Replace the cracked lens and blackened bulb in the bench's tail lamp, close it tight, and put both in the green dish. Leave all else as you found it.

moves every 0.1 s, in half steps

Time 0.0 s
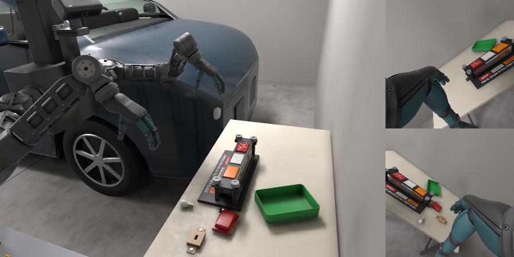C527 R455594420500600501593501462096t515488623i521606624m504606625r487607622e361596401 L511602537500600500407500537096t515512623i521394624m504394625r487393622e461604617

hold
R500500502
R503502506502500500500
R506504511506498497500
R509506519510498497500e496500499
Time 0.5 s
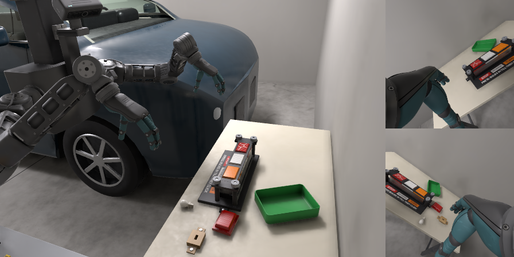C527 R455595421500600502593501463096t515488623i521606624m504606625r487607622e361596402 L511602537500600500407500537096t515512623i521394624m504394625r487393622e461604617

R510508527513496494500e496496499
R513510536517496493500e496500499
R514512544521496493500e496502499
R516514554527496492500e498502500
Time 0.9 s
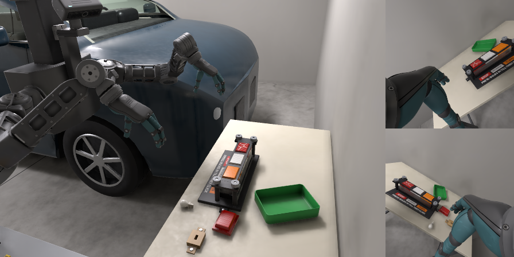C527 R458597429504599514594501465096t515488623i521606624m504606625r487607622e361596401 L511602537500600500407500537096t515512623i521394624m504394625r487393622e461604617

R515514563533496493500e494506499
R514512571539496492500e494504499
R513510577544498494500e492500497
R512508581550500495500e494502499
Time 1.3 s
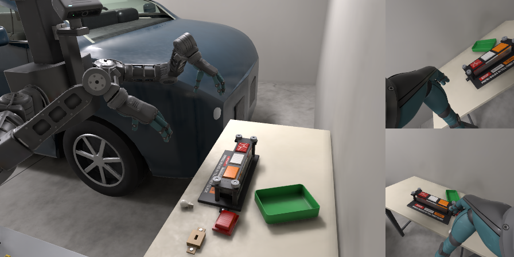C527 R461599445508591540595506468096t515488623i521606624m504606625r487607622e359596401 L511603537500600500407500537096t515512623i521394624m504394625r487393622e461604617

R508502586556500498500e494506499
R503498591563502501500e490506497
R501492591567506505500e490504497
R498484587574508510500e485504496
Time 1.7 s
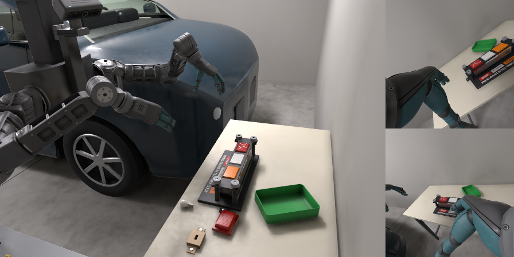C527 R462598464508566575594520472096t515488623i521606624m504606625r487607622e358597401 L511602537500600500407500537096t515512623i521394624m504394625r487393622e461604617

R497478581579510515500e488508498
R498472571584512520500e488506498
R500468559589516526500e483506496
R506466542591520531500e488504498
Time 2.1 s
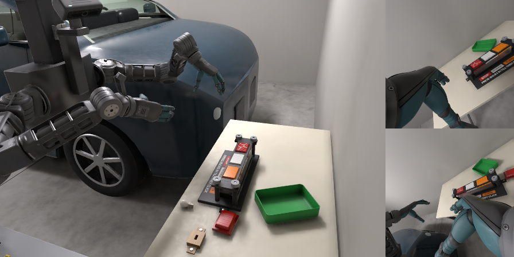C527 R461590481511514598586548484096t515488623i521606624m504606625r487607622e355598400 L511603537500600500407500537096t515512623i521394624m504394625r487393622e461604617

R510466525594522537500e483506496
R517472508599526542500e486508498
R525484488602528548500e486508498
R534498469603532554500e490506499
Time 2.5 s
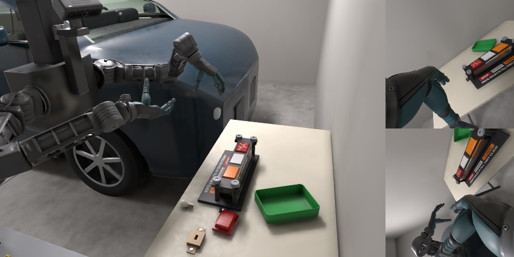C527 R466582482534455582566574514096t515488623i521606624m504606625r487607622e352600400 L511602537500600500407500537096t515512623i521394624m504394625r487393622e461604617

R540516454603534558500e492506499
R544534441605538560500
R547552431606542562500
R548564423608546563500
